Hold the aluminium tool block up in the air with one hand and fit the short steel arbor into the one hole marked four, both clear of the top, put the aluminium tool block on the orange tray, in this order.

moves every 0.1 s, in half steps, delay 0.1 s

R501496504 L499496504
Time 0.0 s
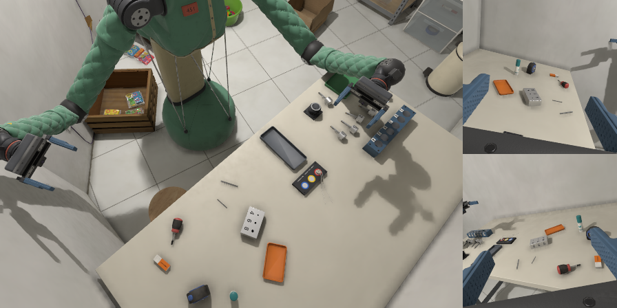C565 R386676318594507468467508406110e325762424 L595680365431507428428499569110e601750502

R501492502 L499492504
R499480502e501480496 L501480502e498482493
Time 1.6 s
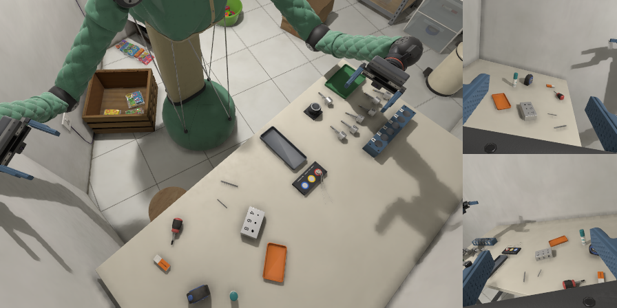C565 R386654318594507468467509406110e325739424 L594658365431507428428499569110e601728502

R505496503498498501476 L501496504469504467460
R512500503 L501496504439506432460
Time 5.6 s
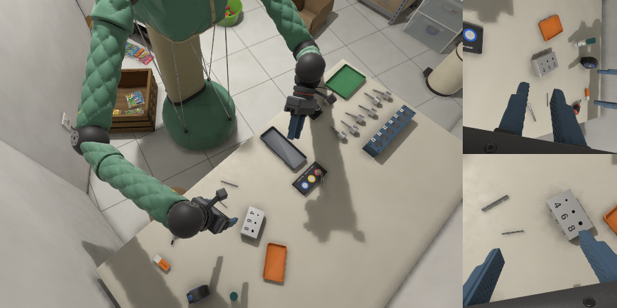C565 R496714297539587529578486439086e381706359 L549695351487569428430442457026e586733487

R554534491490484514500 L430550484520484470500e470482442
R554538491490484514500e570470479 L430548484520484470500e465480437
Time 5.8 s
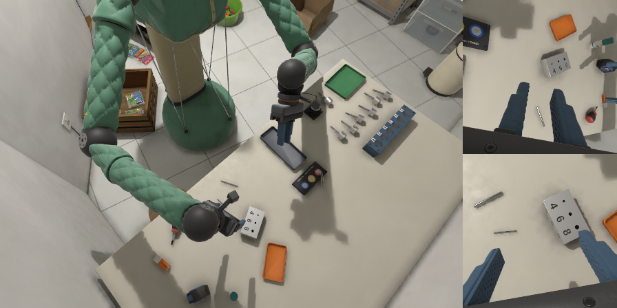C565 R502718295532590529582488444086e388705357 L541701349499574433427453450026e584732482

R548542492490484514500e565468480 L432552484520484470500
R542542490490484514500 L430554484518486470500
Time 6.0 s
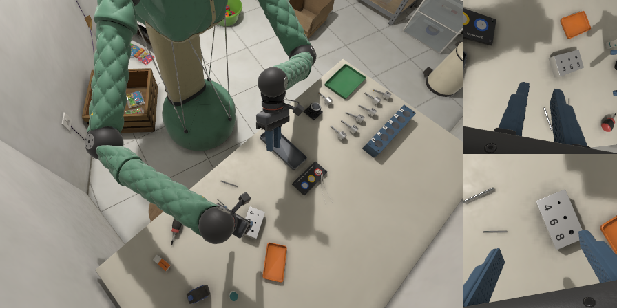C565 R508723294526592528586491449086e395703355 L534706347511578438426465442026e580730476

R541546494492486514500 L428562483518486470500
R536544495493488513500 L430568484518484472500
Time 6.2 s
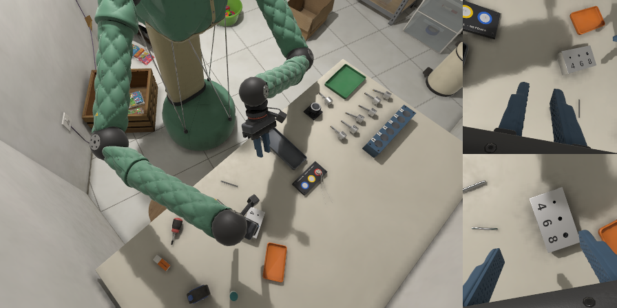C565 R512728293520594527589494455086e400701353 L527713345523580444426477437026e576728470

R530538495493490511500 L436572485515486475500
R524530496494490507500 L445568490511490480500
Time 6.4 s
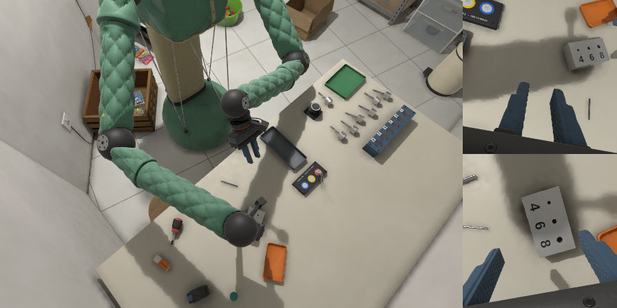C565 R516733292514596526591498459086e406700353 L519720343535580451428489431026e571726464

R516520500495494505500 L458554493510492486500
R512508501497496503500 L472532497506496491500e464506480
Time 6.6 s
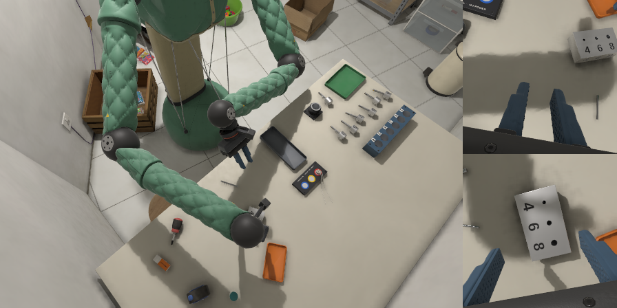C565 R518737291511596525593499462086e410700353 L514728342542579455430497429026e566726461

R504500501 L489512501
L495502503500500500500
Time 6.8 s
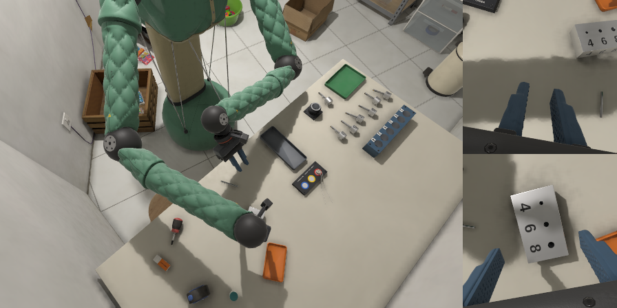C565 R519737291509597524593500463086e412700353 L512731341545579457431500428026e562726459

R499498504
hold
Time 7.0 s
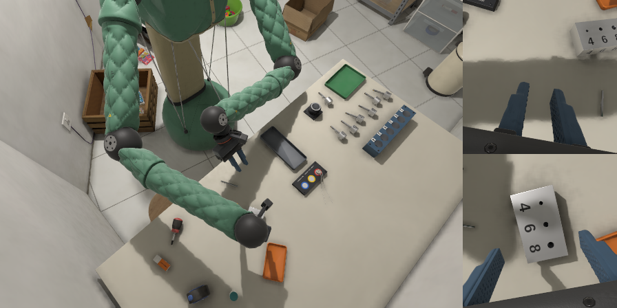C565 R519737291509597524593500463086e412700353 L512731341545579457431500428026e561727459

hold
hold
R501494504
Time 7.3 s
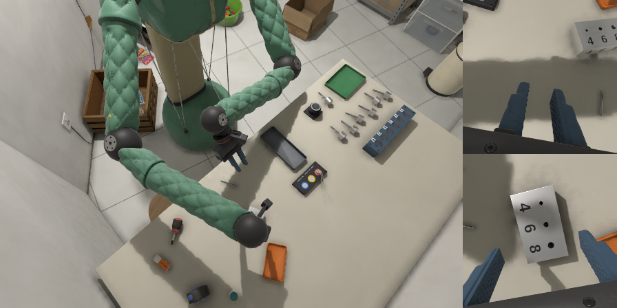C565 R519738291509597524593500463086e412700353 L511731341544579457431500428026e561727459

R500492506 L503494505
hold
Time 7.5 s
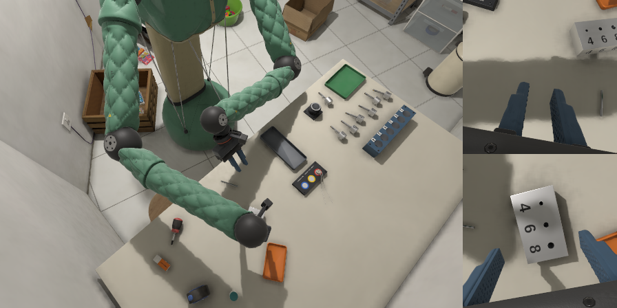C565 R519738291509597524593500463086e412700353 L512731341544579457431500428026e561727459

R499494504
hold
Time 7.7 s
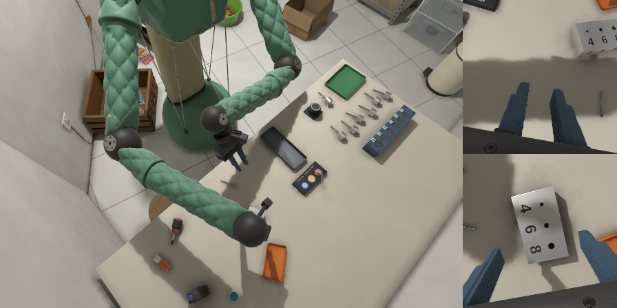C565 R519737291509597524593500463086e412700353 L512731342544579457431500428026e562727459

hold
R502508507
R505524512 L499496504
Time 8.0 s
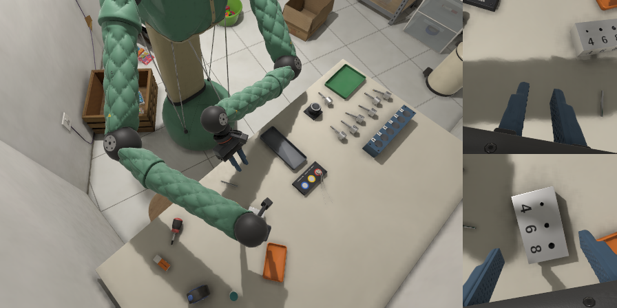C565 R519737291510597524593500463086e412700353 L512731342544579457431500428026e562727459

R509546515500498500500
R509560515
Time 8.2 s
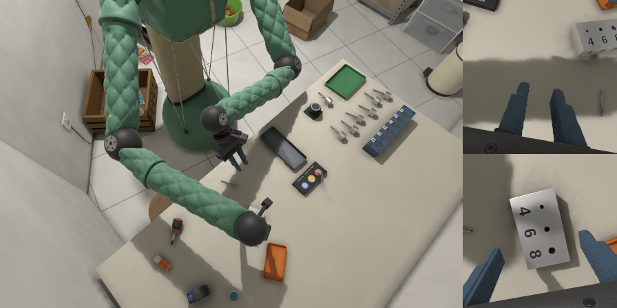C565 R519741292509597524593500463086e412701353 L512731342544579457431500428026e562727459

R507554512498498499500
R502534507
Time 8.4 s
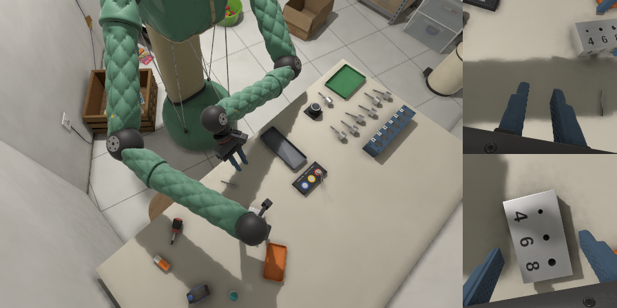C565 R520748294509597524593500464086e412703354 L512731342544579457431500428026e562727459

R501514504
hold
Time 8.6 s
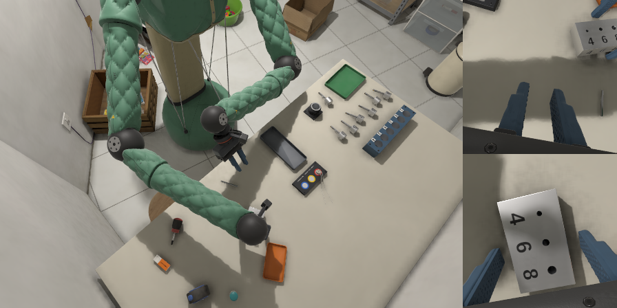C565 R520752294509597524593500464086e412705355 L512731342544579457431500428026e561727459

hold
hold
R499496502500500500460
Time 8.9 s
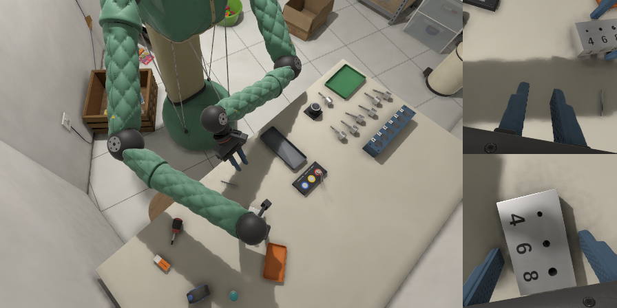C565 R520752294509597523593500464086e412705355 L512731342544579457431500428026e562727459

R499496502500500500460
R501496502500500500460
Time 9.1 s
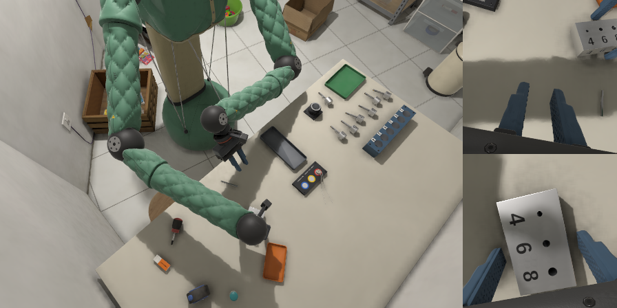C565 R520752294509597524593500464071e412705355 L512731342544579457431500428026e562727459

R501496502500500500460
R501496504500500500490
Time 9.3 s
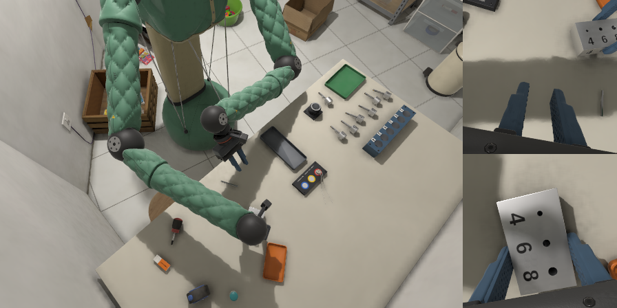C565 R520752294509597524593500464060e412705355 L512731342544579457431500428026e562727459

R499496504500500500490
R499496504500500500490
hold
hold
R499496502
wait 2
R501482502 L498498499
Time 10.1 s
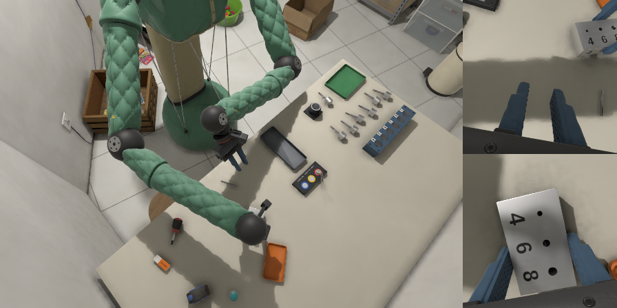C565 R520752294509597524593500464060e412705355 L512731342544579457431500428026e562727459

R499464502e521496499 L497498497
R498432501500504500500 L495498497
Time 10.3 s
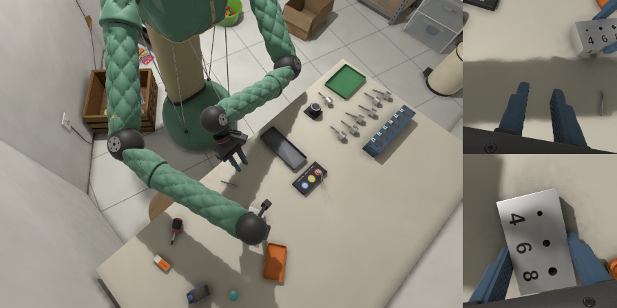C565 R520750294509597524593500464060e412705355 L511731341544579457431500428026e561727459

R492410500500510500500 L494498498
R479414494500522500500 L491500496
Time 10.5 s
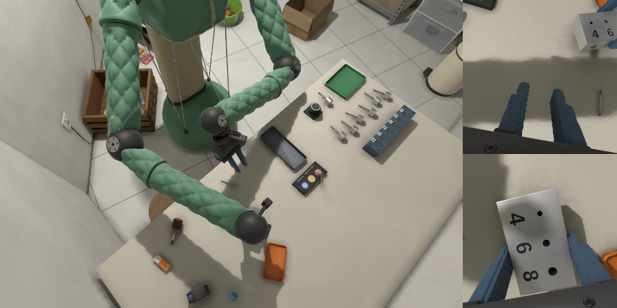C565 R520744294510597523593500462060e412704354 L511731340544579457431500428026e561727458

R467440491500532500500 L488502491
R460464487500538500500 L485506486
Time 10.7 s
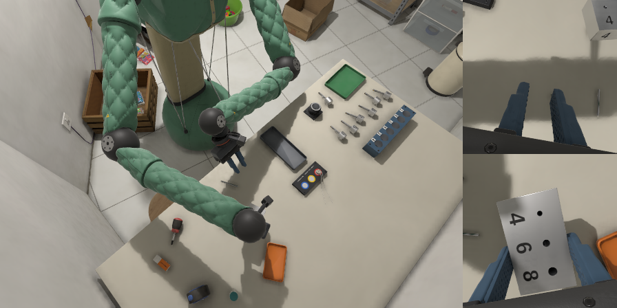C565 R517736293512597522589500454060e409701353 L510732340544579457431500428026e560727458

R462476488501538498500 L482508481
R462482488501538498500 L481508478
